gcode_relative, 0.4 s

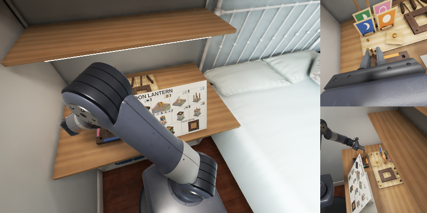R 513 366 155, 78 -4 -62, -4 -100 1, 17. Base. Camera 12 134 735, 58 -17 -80, -28 -96 0

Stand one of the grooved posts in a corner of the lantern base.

G91 G1 X0.7 Y-0.3 Z-9.2 A0.0 B0.0 C0.0 S0.4
